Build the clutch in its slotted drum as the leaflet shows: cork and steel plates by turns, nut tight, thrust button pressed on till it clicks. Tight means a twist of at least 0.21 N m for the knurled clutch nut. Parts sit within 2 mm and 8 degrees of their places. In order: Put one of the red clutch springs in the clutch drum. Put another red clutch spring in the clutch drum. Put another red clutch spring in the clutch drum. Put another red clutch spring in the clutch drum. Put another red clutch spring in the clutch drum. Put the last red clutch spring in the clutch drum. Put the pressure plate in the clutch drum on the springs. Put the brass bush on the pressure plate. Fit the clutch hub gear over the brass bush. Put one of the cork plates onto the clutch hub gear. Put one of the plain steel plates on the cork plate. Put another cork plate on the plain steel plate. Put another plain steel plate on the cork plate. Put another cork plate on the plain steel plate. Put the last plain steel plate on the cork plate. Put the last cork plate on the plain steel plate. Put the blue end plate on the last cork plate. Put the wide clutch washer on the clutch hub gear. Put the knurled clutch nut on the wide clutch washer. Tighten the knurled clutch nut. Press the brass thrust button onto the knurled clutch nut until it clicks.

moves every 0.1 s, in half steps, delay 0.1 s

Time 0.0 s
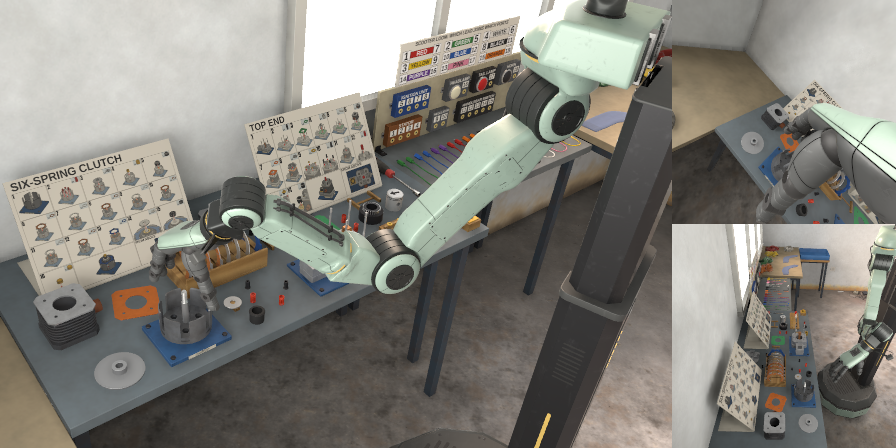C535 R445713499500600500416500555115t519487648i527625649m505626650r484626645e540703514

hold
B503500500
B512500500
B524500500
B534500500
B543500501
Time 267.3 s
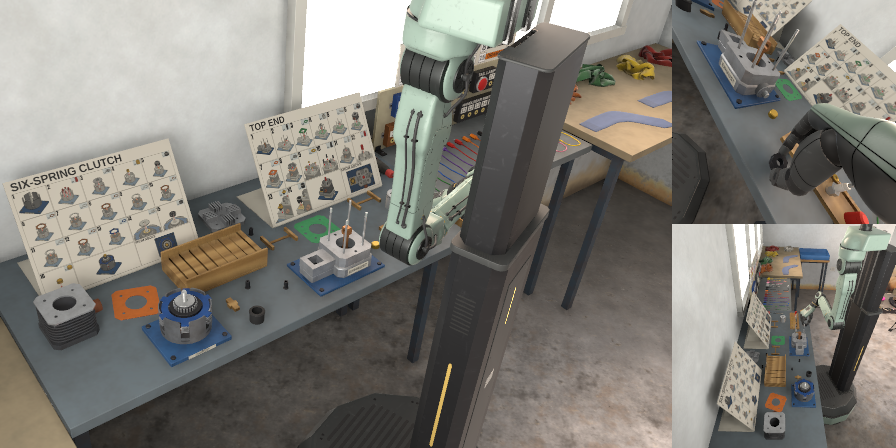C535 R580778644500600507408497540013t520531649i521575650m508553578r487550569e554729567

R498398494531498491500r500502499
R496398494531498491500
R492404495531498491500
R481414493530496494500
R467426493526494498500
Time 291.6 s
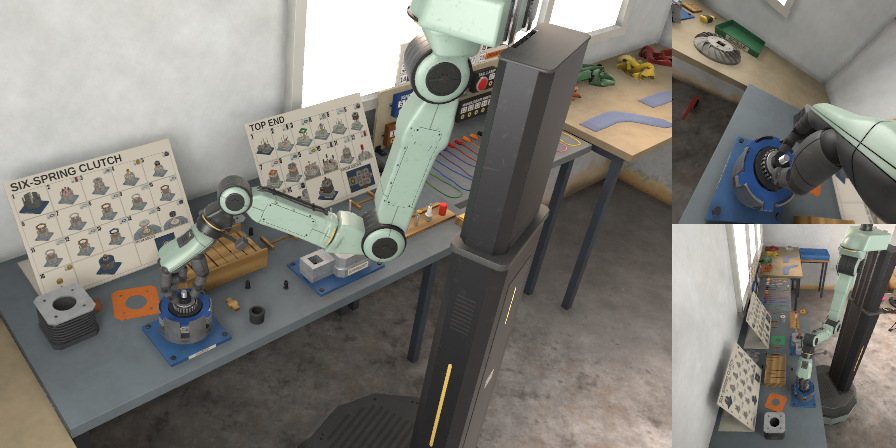C535 R434761548500600499404500473011t516534648i522577649m508553581r487550572e544728570

R502504502502546500500t507519495i501483495m500500499
R502502502502540500500t508521495i502482495
R500502502500538500500
R502502502500536500500t509522494i503480494m500501499r500500499
R502504500502534500500t509524493m500501498
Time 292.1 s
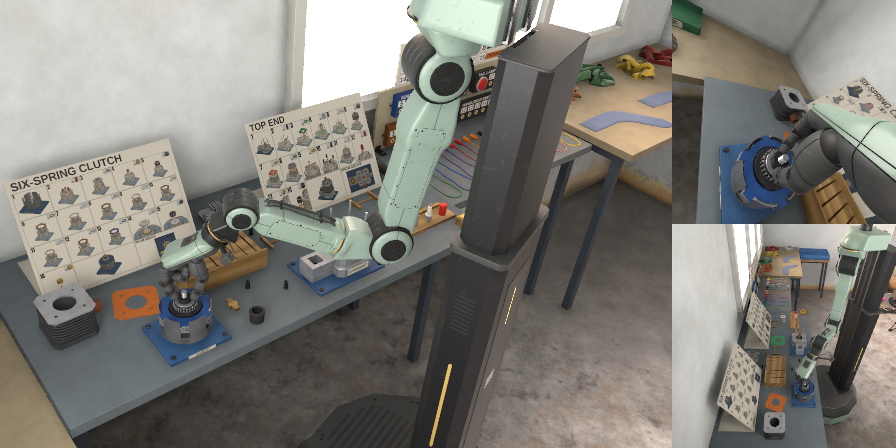C535 R435761548499600499401499512010t516535648i522577650m508553579r487551570e546729569

R500504500502536498500t510524492i503478492r500500499
R502504502500536498500
R502504502500536500500t512526491i503477491m500500499r500501499
R502504500500536498500t512527491i502476491
R502504500500536498500
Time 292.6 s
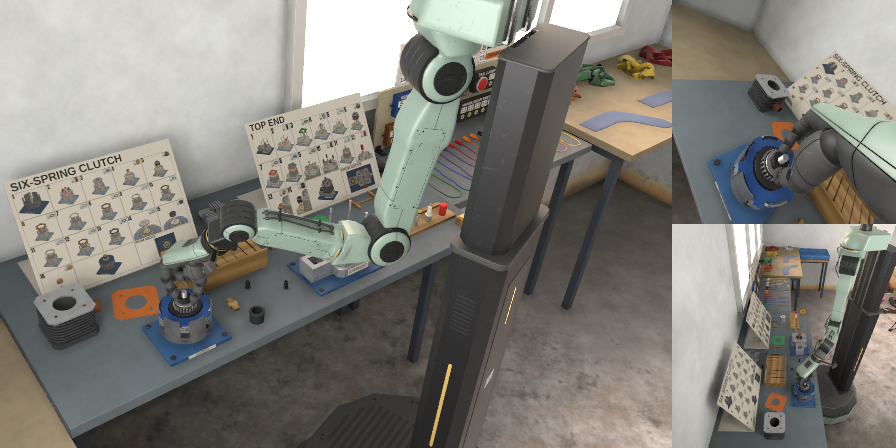C535 R435761548499600499410499543010t515535648i522576649m508554577r487551569e543728566

R502504500502536498500t513528491i503475491m500500499r500500499
R502502498500536498500
R498502496500536498500
R498502494500536498500
R498502494500536500500t514527490r500500499
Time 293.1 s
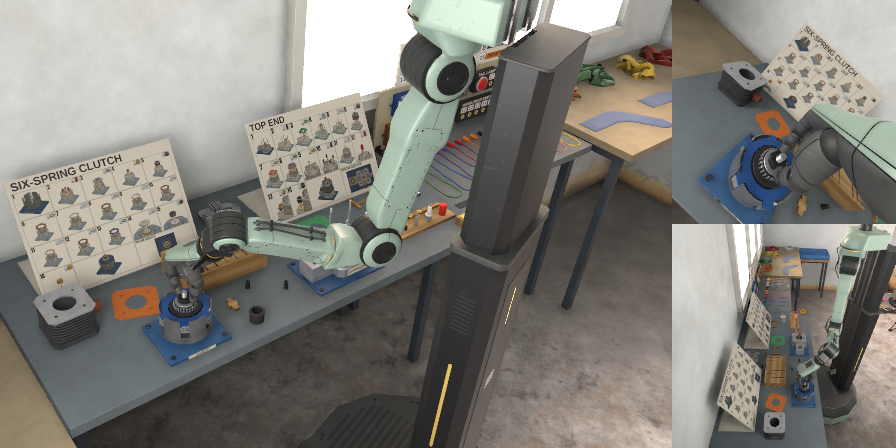C535 R435761549500600500429500571009t513537648i522576649m508554576r487551568e536727562

R498502494500534500500t517527490i503476491
R498502494500534498500
R493502493498536498500
R491502491498536498500
R489502491498534500500t518525491i503479492m500501499
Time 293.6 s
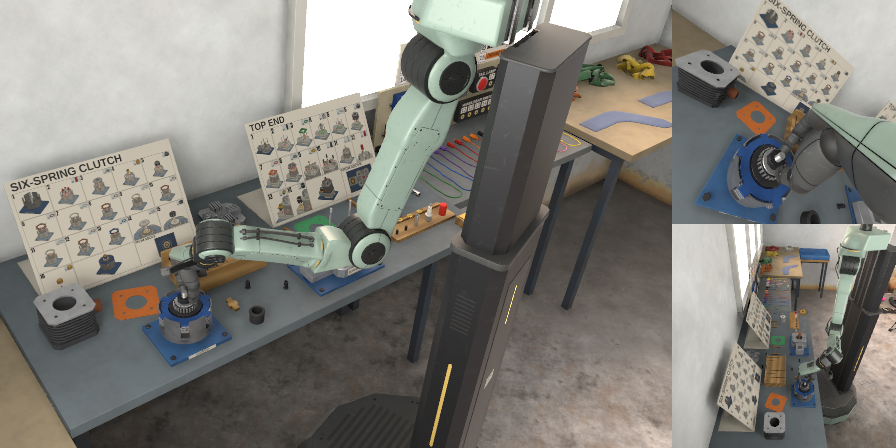C535 R436761549500600501456499590006t513539647i521574649m508554576r487551567e529724558

R489502493498534500500
R491502493498524498500t522525491
Rt510522493i504477492
hold
R487502491498502500500
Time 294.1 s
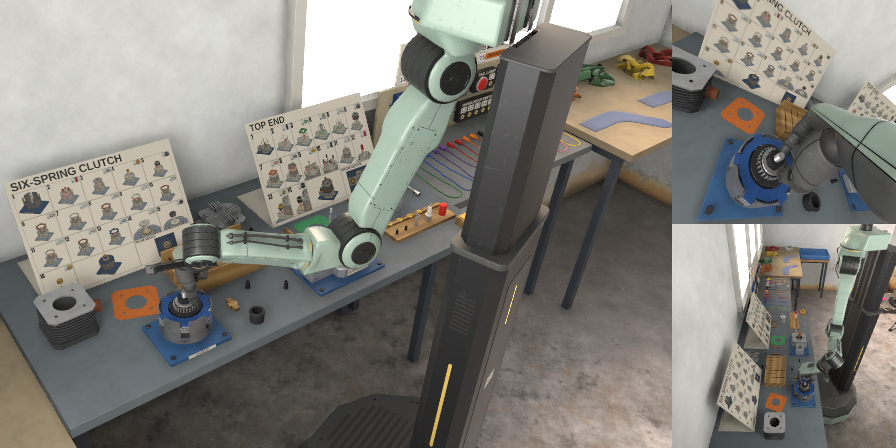C535 R437761549500600501472499596004t511540646i521574649m508554575r487551567e525723556

R487502491
R498502498500500500500
hold
hold
hold
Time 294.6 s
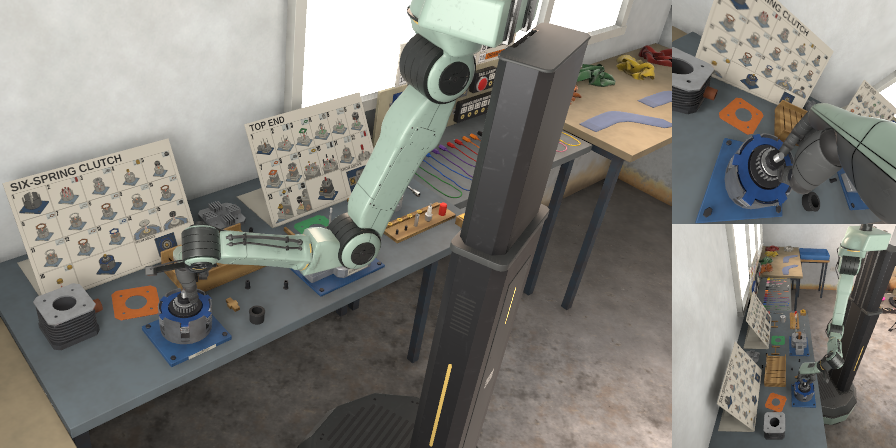C535 R437761549500600502473498596004t511540646i521573649m508554575r487551567e525723556

R500500500500500500500
hold
hold
hold
hold
Rt508518494i503482492m500499501r500500501
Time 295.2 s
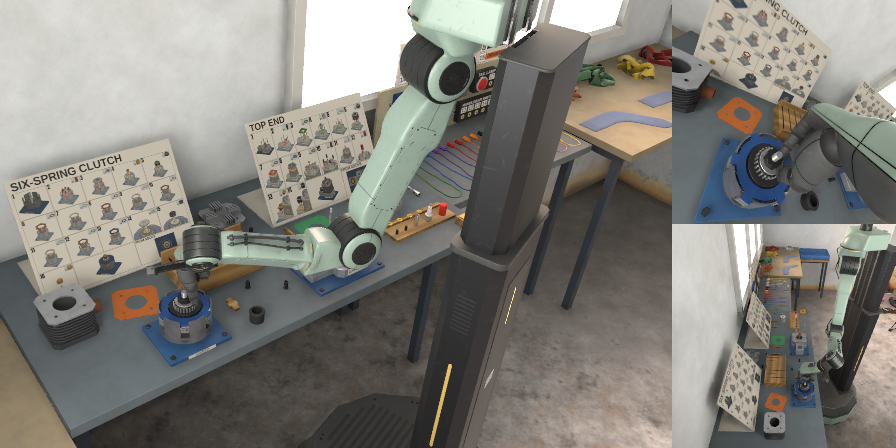C535 R438761550500600503473497596003t513540647i521571649m508554575r487551567e526723556

Rt507508498i501492497m500498504r500498505
Rt506495501i499506500m500500507r500500508
Rt506489502i498511501m500499512r500498510
Rt507488502i498513502m500500510r500498508
Rt507489502i499508501r500498505
Rt505493501i500502501m500500503
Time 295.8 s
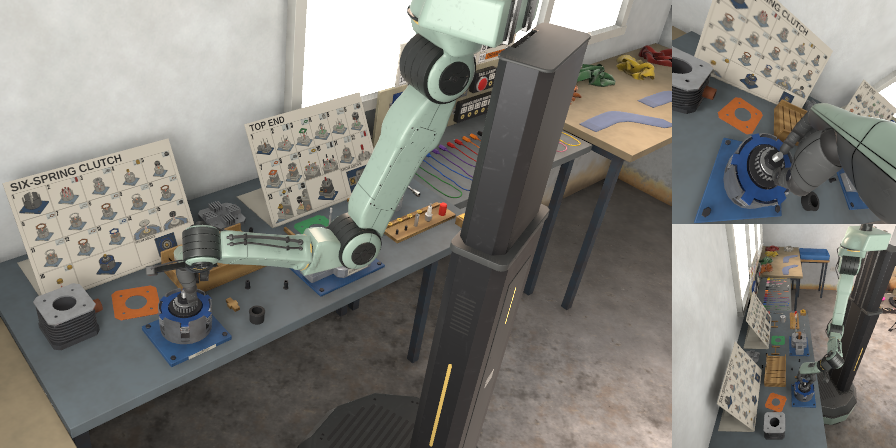C535 R437761549500600502473498596018t519530648i520583650m508552588r487549579e525723556

Ri500499500
R496500498496492500500t502497500i499500500
R490502495496476500500t499500500
R487502493498454500500t497503500
R494502496498434500500
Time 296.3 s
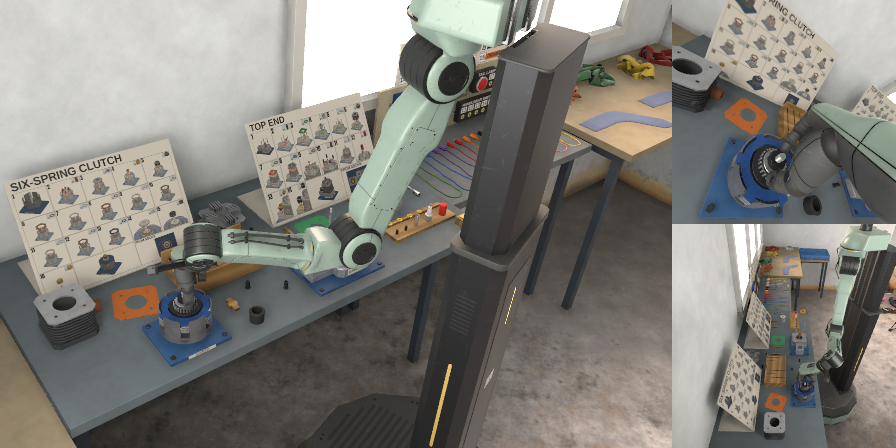C535 R435762548500600500460500592024t522525649i520584650m508552589r487548580e529724558

R500500500498426500500
R502498502500438502500
R500498502500458502500
hold
R500502500500496500500
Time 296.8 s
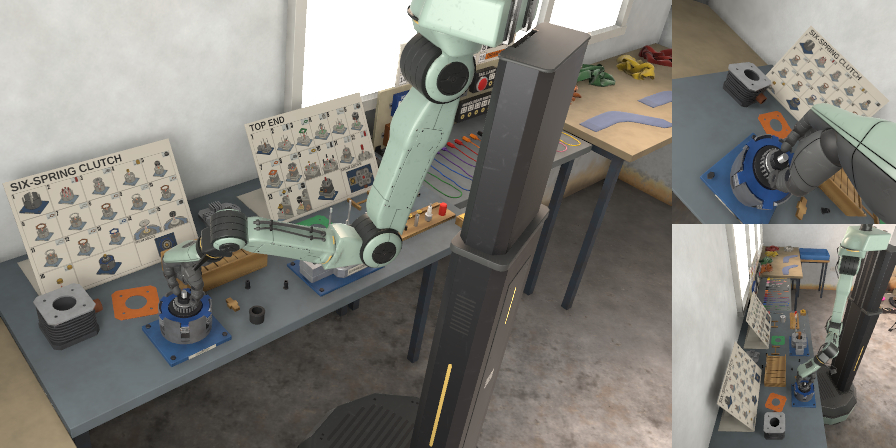C535 R435761548500600500419500559021t520528649i520584650m508552589r487548580e539727564

hold
Rt500501500i501497500
Ri501495500
Ri501495500
Rt500503499i500498499
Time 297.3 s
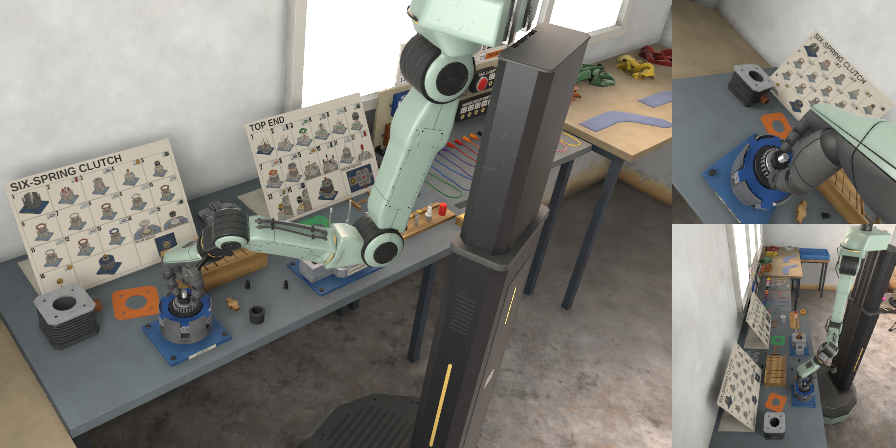C535 R435762548500600500419500559019t520528649i520581650m508552589r487548580e539727564

Rt500508498i500494498m500500499r500500499
Rt500509498m500500497r500500497
Ri500494499
Ri501494499m500500497r500501497
R500502500500504500500t500506499m500500497r500501498
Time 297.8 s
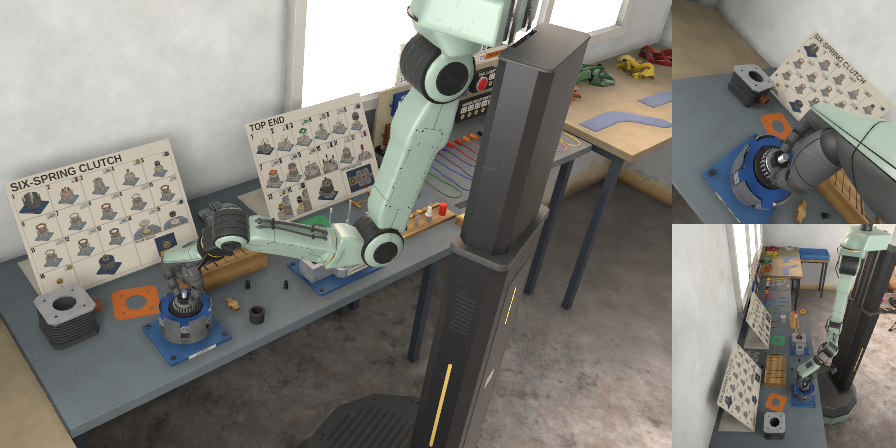C535 R435761548500600500419500559013t520533648i521578649m508552587r487549577e539727564

R500502500500516500500t501507499i501493499r500501498
R500502500500528500500t501509498i501492498m500500498r500500498
R500502500500532500500t502510498i501491498m500500498
R502502500500532500500t503512498i501490498r500500498
R502502500500534498500t504513497i501489497m500500498
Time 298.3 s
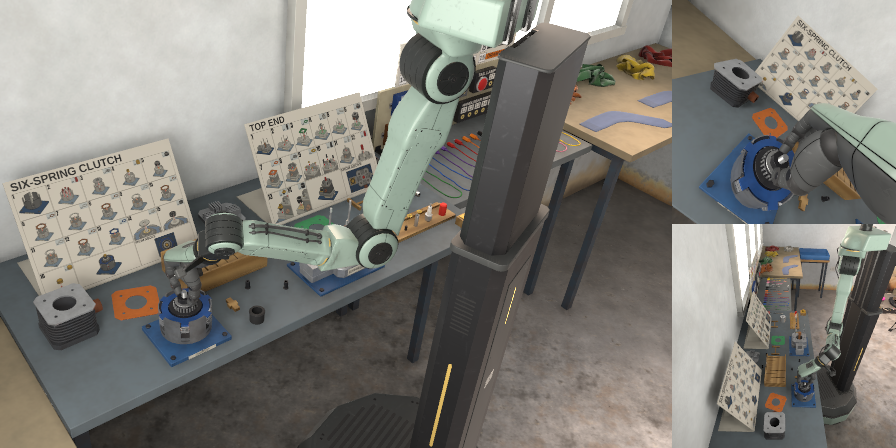C535 R435761548499600500435500576012t517534648i521577649m508552583r487549574e535726561

R502502500500534498500t505514497i501488497
R502504500500532498500t507515496i501487496r500500499
R502504500500534498500t509516496i502486496m500500499
R502502500500534498500
R500502498500528500500t510518496i502485496m500501498r500501499
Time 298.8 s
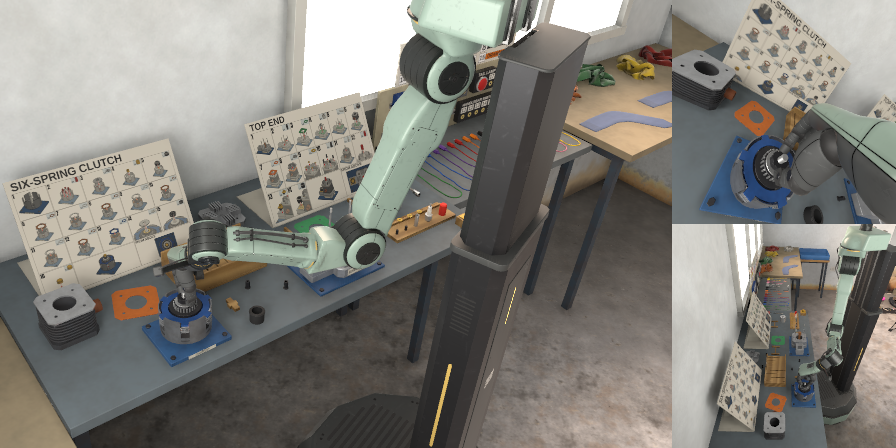C535 R435761548499600500459500591010t514535648i521576649m508553582r487549572e528724558

R498502498500516500500t511519495i502484495r500501498
R498502498500506498500
Rt513521494i502482494m500500499
hold
R500500500500500500500t514523493i502480493m500500498r500500499
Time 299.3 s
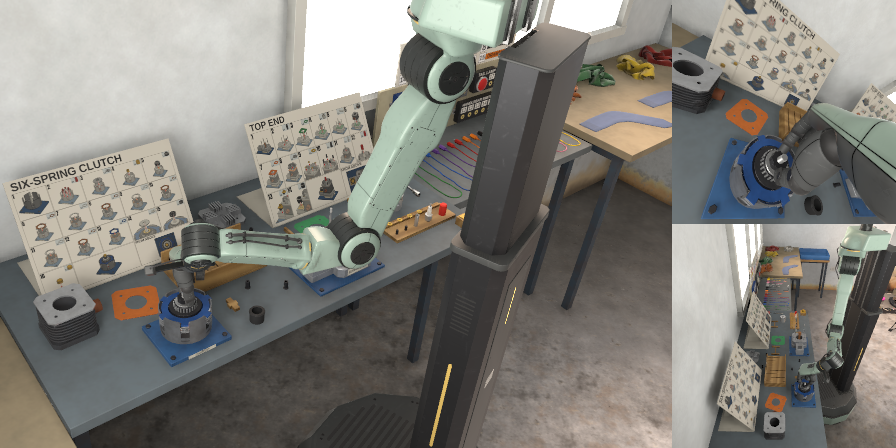C535 R435761548500600501468499595010t514535648i522576649m508553580r487550570e525723556

hold
Rt514525492i502479492r500501499
hold
Rt511520494i502483494m500500499
Rt503507499i501494499m500500499r500499500
R496500498t500499500i501500500m500500501
Ri501501500m500500501
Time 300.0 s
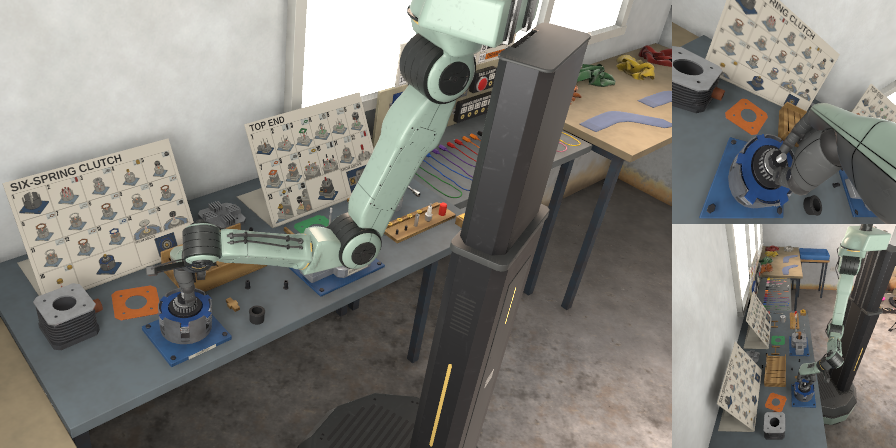C535 R436761548500600501468499595011t515535648i522576649m508553577r487551569e526723556

Rt501499500
Rt501499500i500501500
Rt502498500i500503500
Rt502498500
Rt502498500
Ri499500500
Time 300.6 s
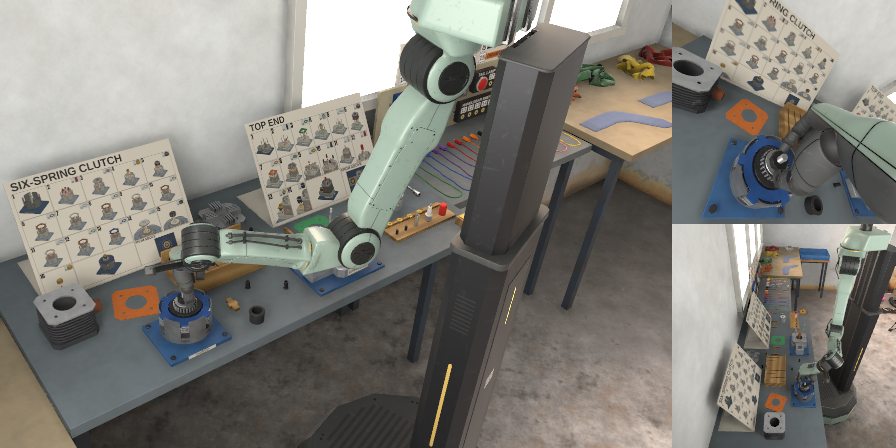C535 R435761548500600501468499595016t515532648i522580649m508553578r487550569e525723556

R500500500500498500500t500499500
R500502500498484500500
R498502498498466500500i500501500r500500501
R500502500500444500500t500499500m500500502r500500502
R500502502500428500500
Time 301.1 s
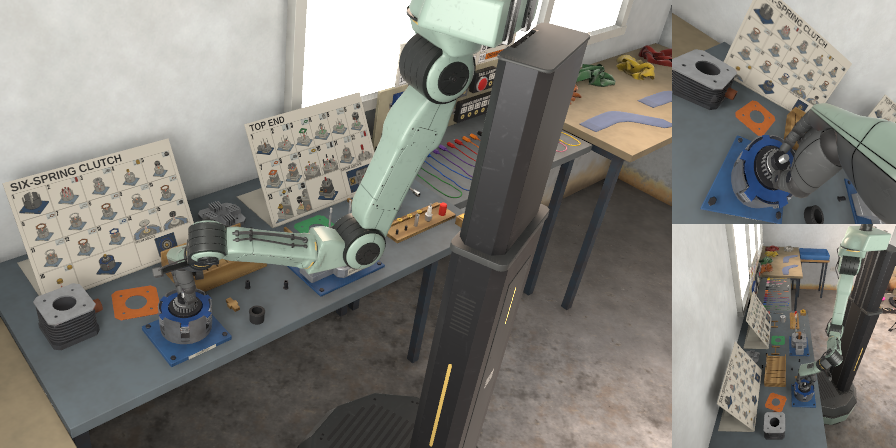C535 R435761548500600500445500583018t516530648i521581649m508553578r487550570e531725559

R500502502500436500500
R500500500500456502500
R500500498500478502500
hold
hold
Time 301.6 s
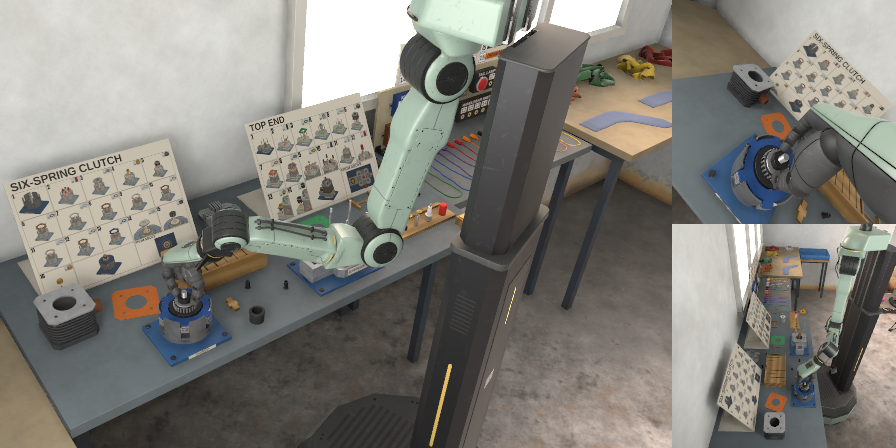C535 R435762548500600501419500559019t516529648i521581649m508553580r487550571e539727564

R500500500498500500500t504501501i499503501m499499510r500498509
Rt504504501
Rr500499507
Rt501505500i499500500
Rt501506500
Rt501506500
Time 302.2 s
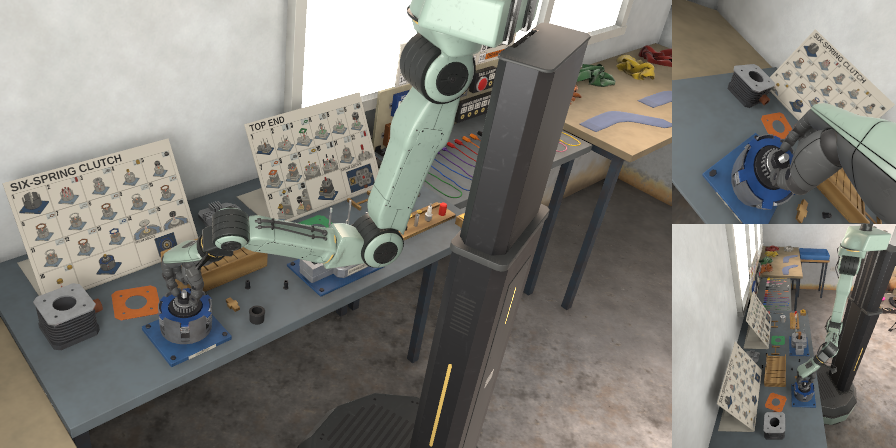C535 R435761548500600500419500559017t519532649i520584650m507552590r487548580e539727564

Rt501506500
Rt501507499
R498502502t501508499
Rt501508498i501493499m500500499
Rt502518495i502482496m500500497r500500497
Rt503528490i504473492m501500496r500500496
Rt503531489i504474491m501500496
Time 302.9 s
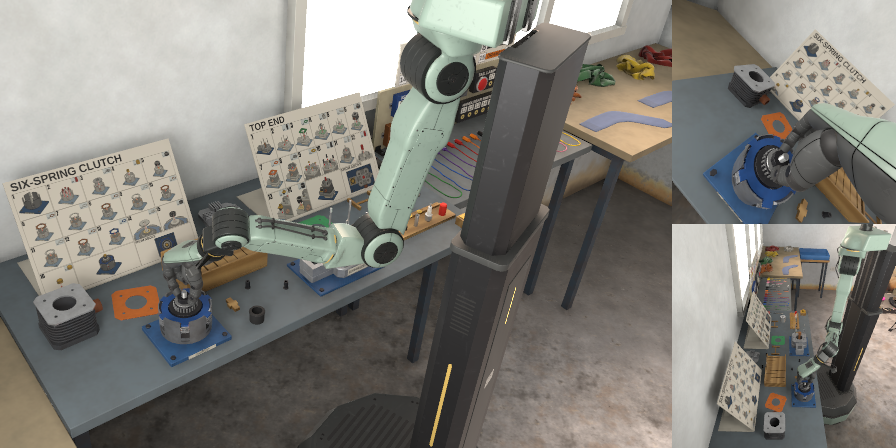C535 R435761548500600499419500559011t519536649i521579650m508552588r487549578e539727564

Rt503532488i504474491m500500496r500500496
R498504502500502500500m500500496
R498504502500514500500m500500496r500500497
R498504502502526500500m500500496r500501497
R498504502502532500500
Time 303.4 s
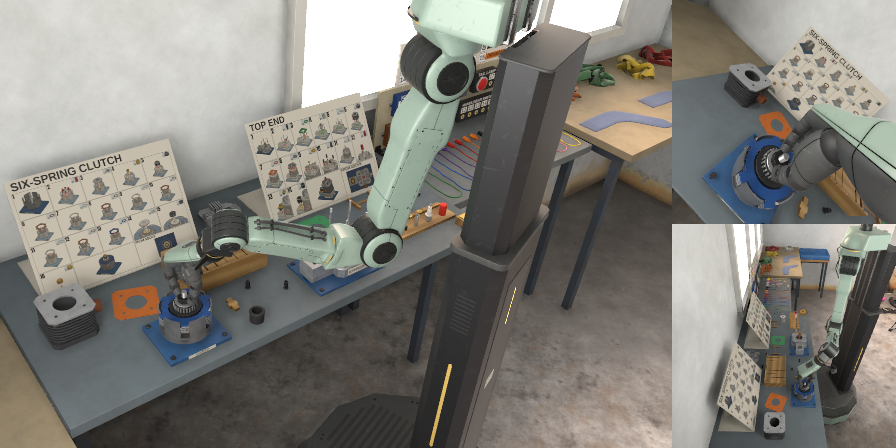C535 R435761548499600500426500567010t517536649i521578649m508552581r487549573e537727563

R500504504500534500500t506531489i504475491m500500496r500501497
R500504504500534498500
R502504506500534498500t511531489m500501497r500501497
R502504504500534498500
R502504504500534498500
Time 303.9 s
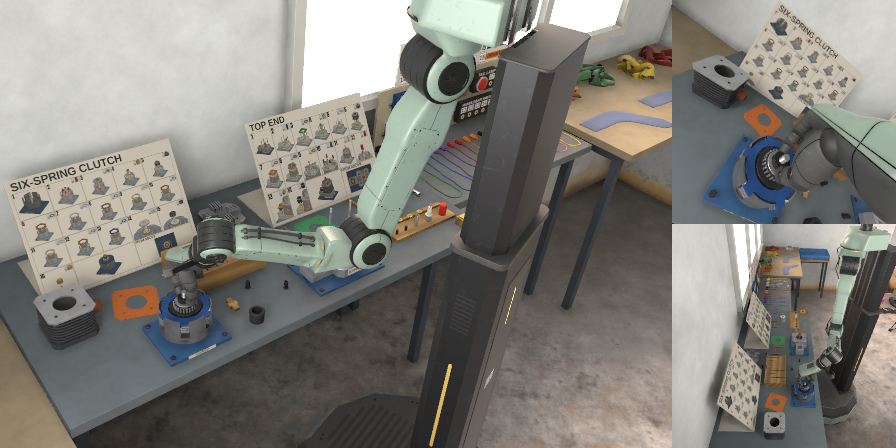C535 R435761548499600500449500586009t512537648i521578649m508553576r487550568e530725559

R502502504500534498500t514531489m500501499r499501499
R502502504502534498500
R498502502500522498500
hold
R496502500t515531489i504477492
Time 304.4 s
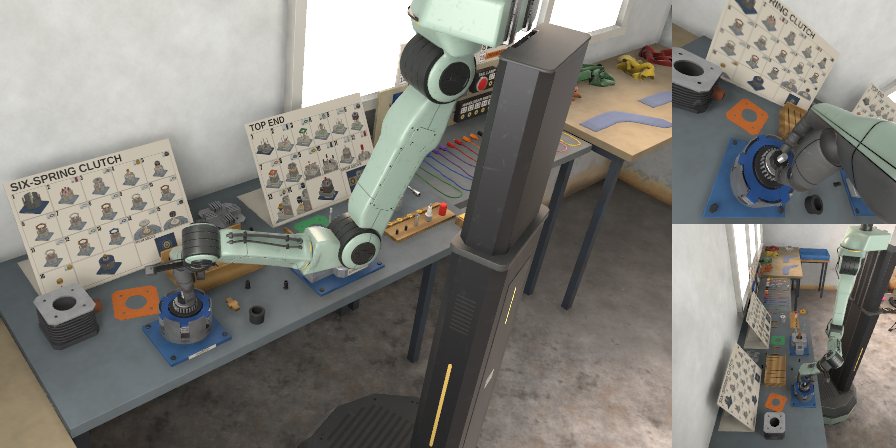C535 R435761548500600500469500595009t512537648i521577649m508554575r486551568e525723556

hold
R498500500500500500500
R498500500t516531489
hold
hold
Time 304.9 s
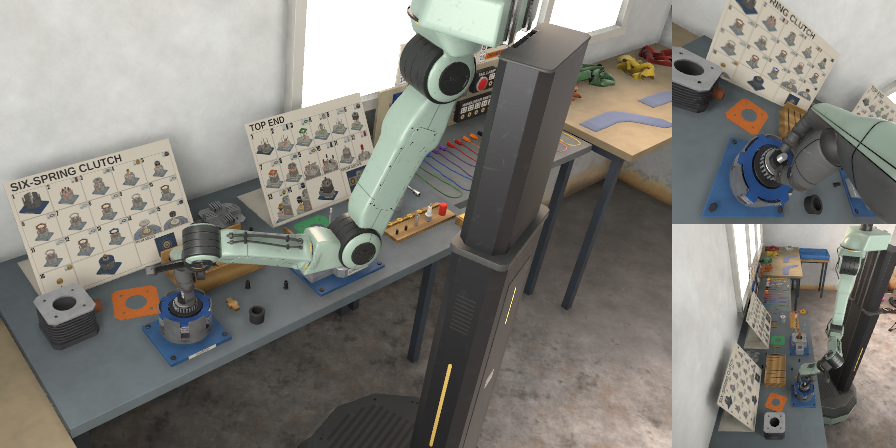C535 R436761548500600500468499595009t514538648i521577649m508554575r486551568e526723556

Rt514527491i502480493
Rt506511498i501492498
Rt499500500i500501500
Rt500499500
Ri500501500
Rt502500500i500501500
Rt502498500i500502500
Rt502496500i499505500
Ri500504500
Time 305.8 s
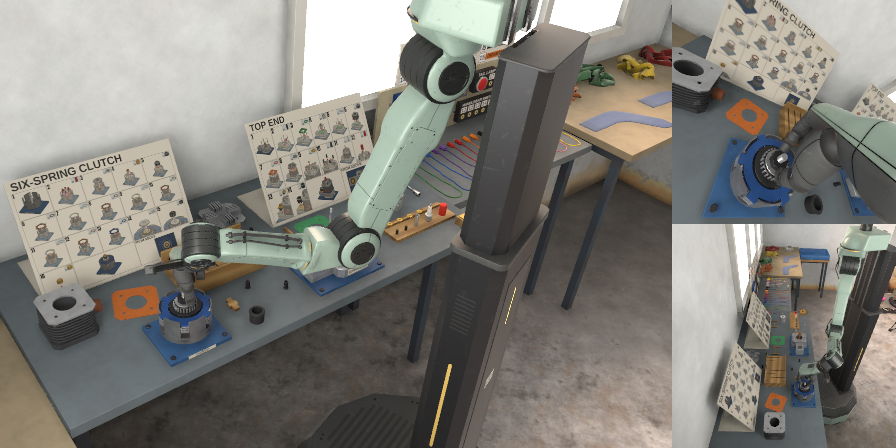C535 R435761548500600500468500595015t513534648i521581649m508554575r486551568e525723556

Rt502497500i500501500
hold
R500502500500488500500t504494499i499500500m500499506r500498505
R498502500500470500500t504496500m500497509r501497508
R498502500500448500500t504498500m500498509r501497508
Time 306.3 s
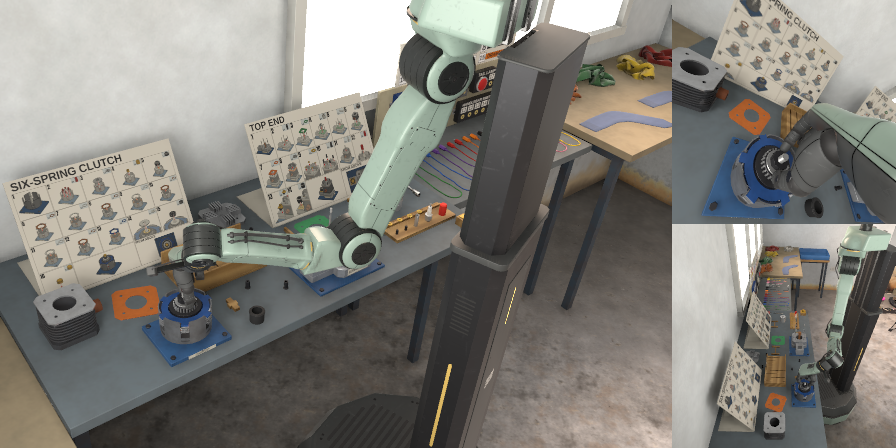C535 R435761548500600500462500592020t516529648i521582649m508553578r486550570e526723556

R500502502500428500500i499501501m500500507r501499507
R502500502500434500500m500500503
R502498500498452502500t501502500i500499500m500501504r500500503
R500500500498472502500t501501501i500499500
hold
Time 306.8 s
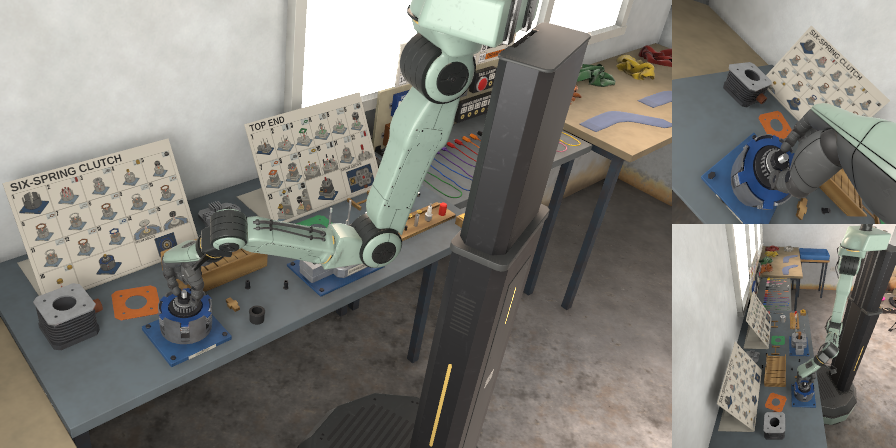C535 R435762548500600500420500559020t519529648i520583650m508552588r487548579e539727564

hold
Rt500501500i500498500
R500500500i500495500
Ri501494500
Rt500504499i500497499
Rt501509498i501494498m500500499r500501499
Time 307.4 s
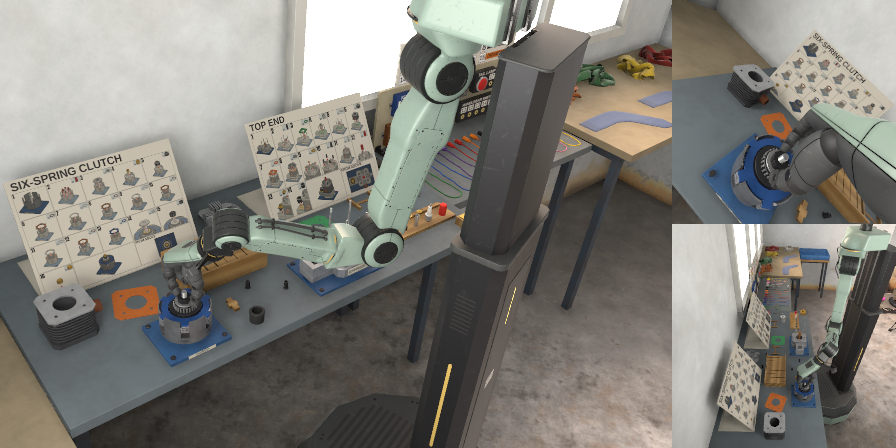C535 R435761548500600500419500559018t519529649i520581650m508553589r487548579e539727564

Rt501510498i501493498m500500498r500501498
Ri501493499m500500497r500501497
R500502500500510500500t500507499i501493499m500500497r500500497
R500502500500524500500t500508498i501492498m500500497
R500502500500532500500t501509498i501491498r500500498
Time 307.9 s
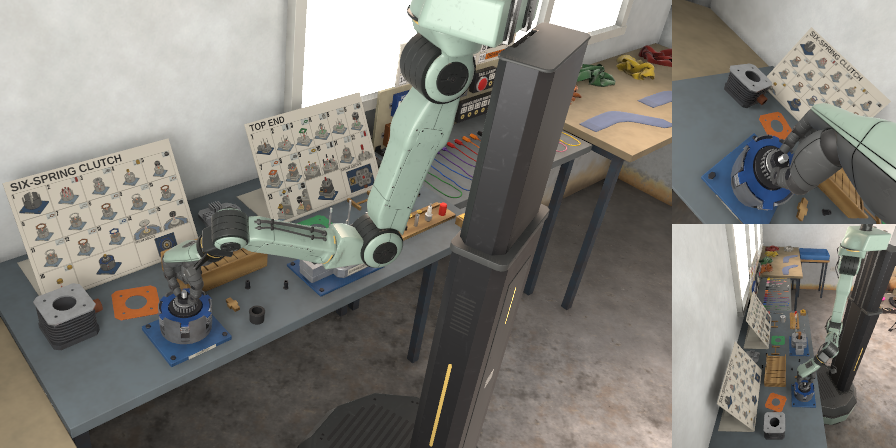C535 R435761548499600500425500566012t519534648i521577650m508553585r487549576e538727563

R500502500500534498500t502511498i501490498m500500498
R500502500502534498500t504512498m500500498r500501498
R502504500502532498500t505513497i501489497
R502504500500532498500t507514497i501489497m500500498
R502504500500534498500t508515496i501488496r500500499
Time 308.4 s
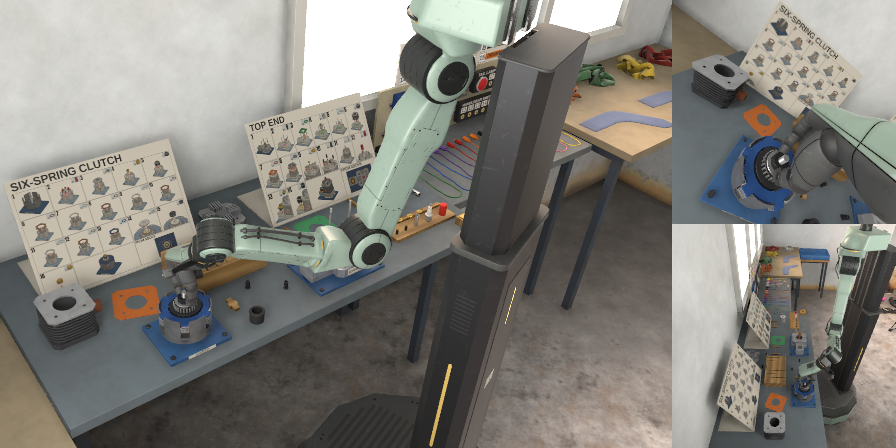C535 R434761548499600500449500586011t514534648i521576650m509553583r487550573e530725559

R504504500500534498500t510516496i501487496
R504504502500532498500t511517496i501486496m500500499r500500498
R502502500500522500500t512518496i502485496m500500499
R498502498500510498500
Rt511519495i502484495m500500498r500501499
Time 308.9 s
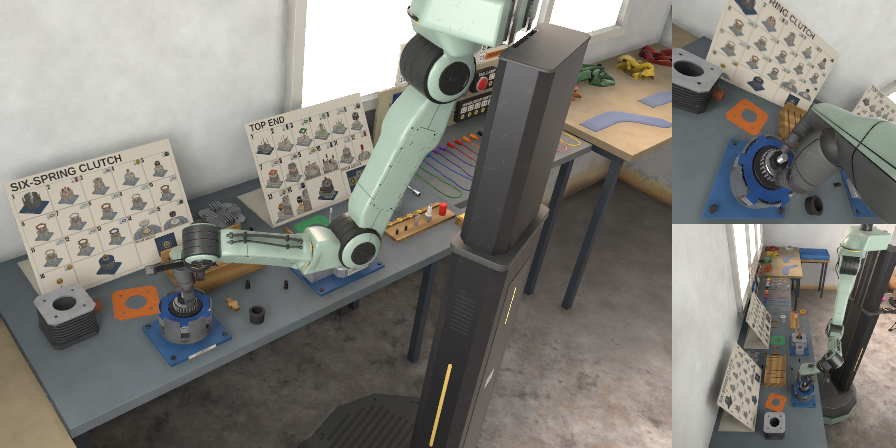C535 R435761548500600501469499595010t515535648i521576650m509553581r487550571e525723556

Rt512520494i502482494
R500500500500500500500t512521494i502481494r500501499
Rt513522493m499500499r500500499
Rt512523492i503480493
Rt512524492i503479493m500501498r500500499
R500500500500500500500
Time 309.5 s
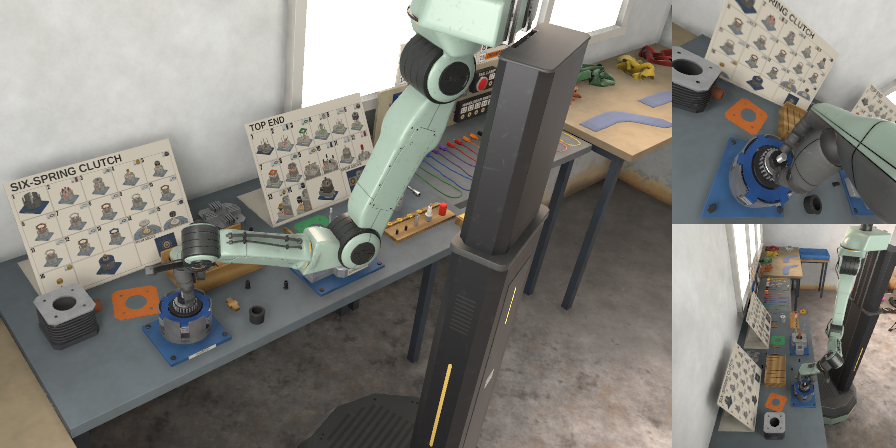C535 R436761548500600501469499595010t516536648i521576649m508553578r487551570e525723556

Rt513526492i504477492r500501498
hold
Rt512527491i504476491m500500499
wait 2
R500500500500500500500
hold
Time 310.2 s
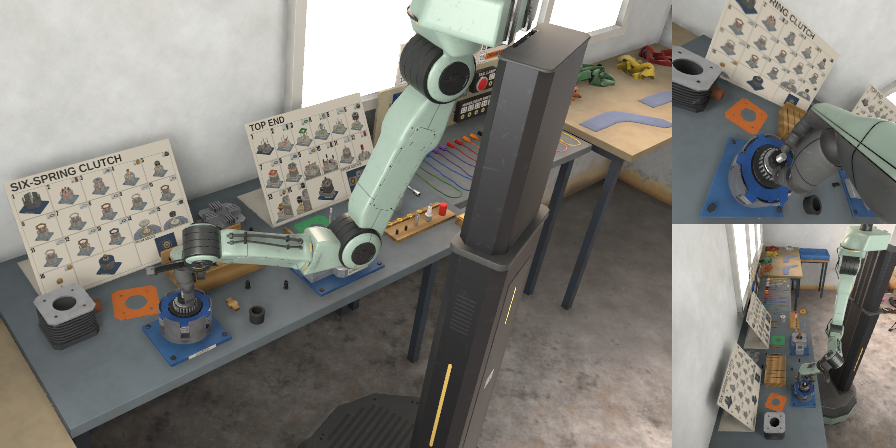C535 R436761548500600501468499595010t517536648i521576649m509554576r487552568e526723556

Rt513527490m500500499
hold
Rt510521494i503482494
Rt503507498i501494498m500500501
Rt499500500i500501500m500500501
Rt500499500
hold
Rt501499500i499500500
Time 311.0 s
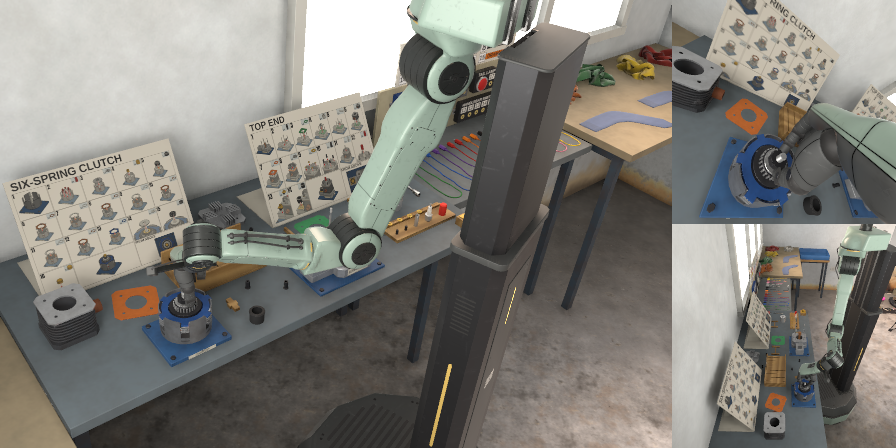C535 R436761548500600501468499595013t516534648i521578650m509554576r487552568e526723556

Rt501497500i499503500
Rt501496500
Rt502497500i500503500
Rt501499500i500501500
R500500500500498500500t501498500i500501500m500499505r500498504
R496500500498486500500i500502500m500498508r500497507
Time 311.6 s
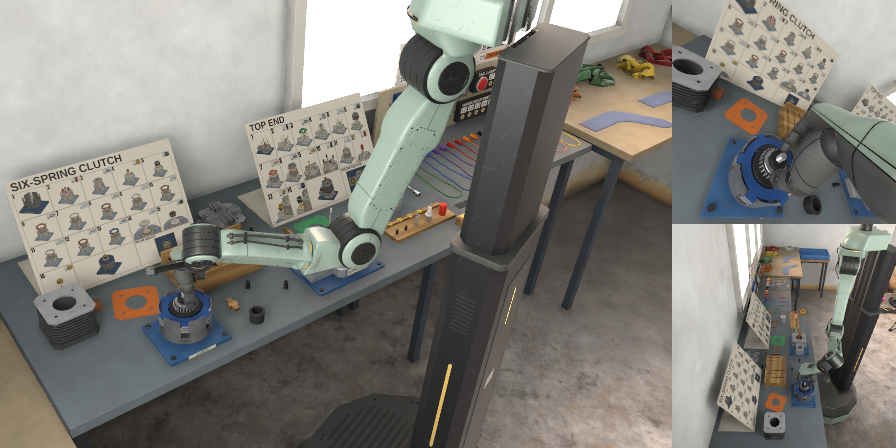C535 R436761548500600501467499594018t518530648i520581650m509553577r487551569e526723556

R494502498498468500500t501499500m499498509r500497508
R496502498498446500500m499500507r500499507
R498500500500426500500m499501505r500500505
R500500502500422502500m500500503
R500500502498426502500m500500502
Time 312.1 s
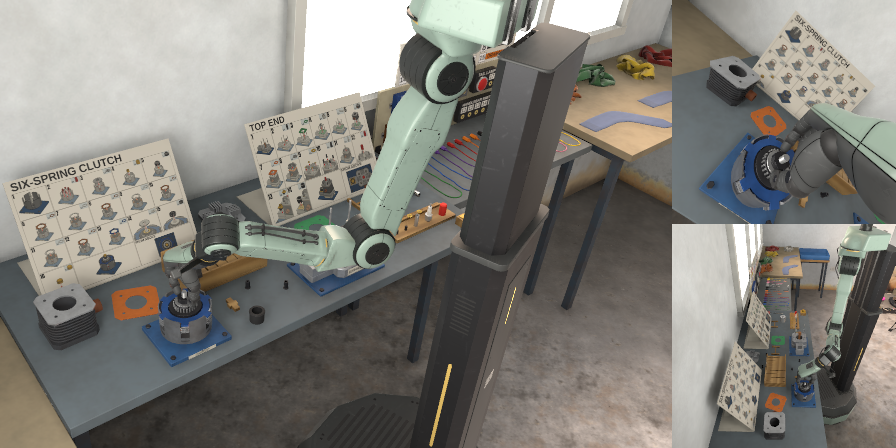C535 R435762548501600500428500569020t519529648i520584650m508552588r487548579e534726561

R500500500498430502500i499500500r500500501
R500500500500434502500m500501501
R500500500500436502500
R500500500498438500500
R500500500498448500500
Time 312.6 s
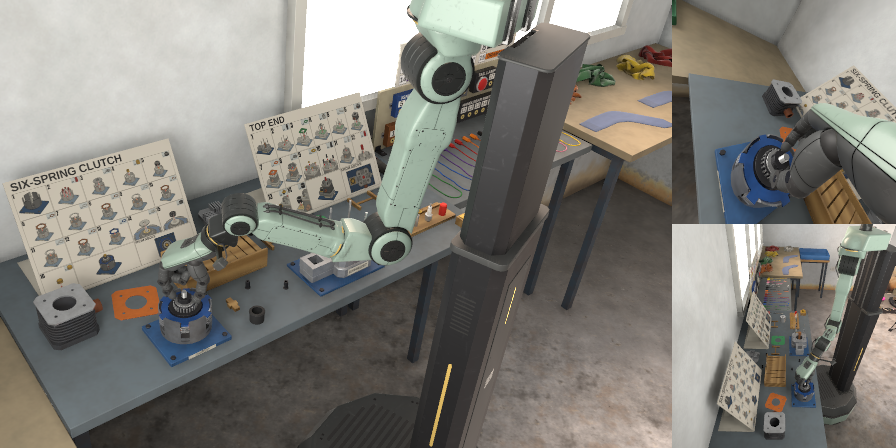C535 R435761548500600501400500505020t519529648i520584650m508552589r487549580e545728569

R500500502498460502500
R500500502498476500500
R500500500
hold
R500500500500500500500
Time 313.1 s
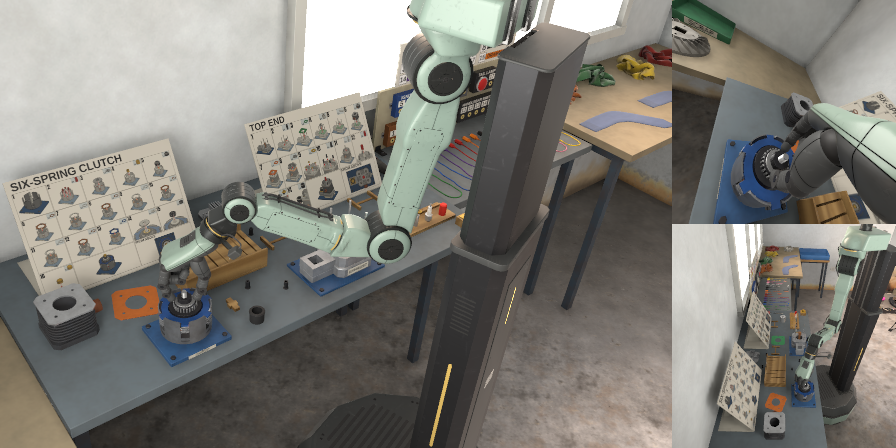C535 R434761548500600500401500486019t519529648i520584650m508552589r487549580e545728570

Rt501503500i501496500
hold
hold
Rt500503500i499501500
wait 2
Rt500503500
hold
Rt500503500
Rt501508498i501491498m500500499r500500499
Rt502519494i503479494m500499496r500500496
Rt503530490i505470490
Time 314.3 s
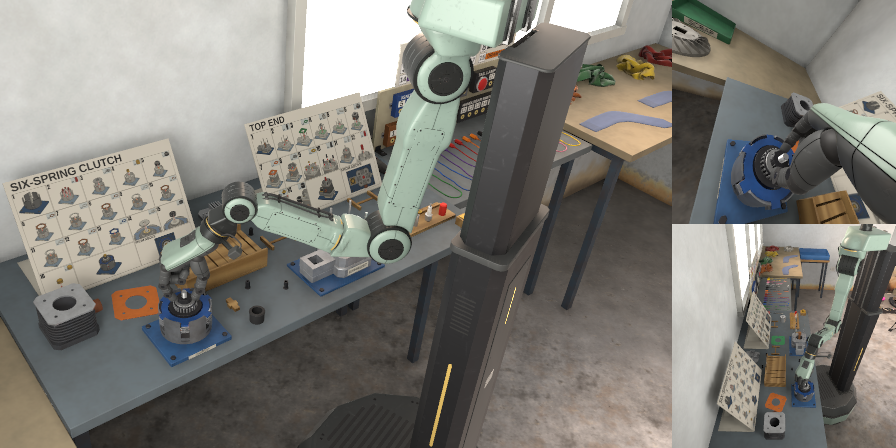C535 R435761548500600500401500486012t519535648i521578649m508552588r487549579e545728570

Ri504474491m500500496r500500496
Rt504530490i505474491m500500496r500500497
R500502500500506500500m500500496r500500497
R500502500500514500500m500500496r500500497
R500502498500512500500i503474490m500500496r500501497
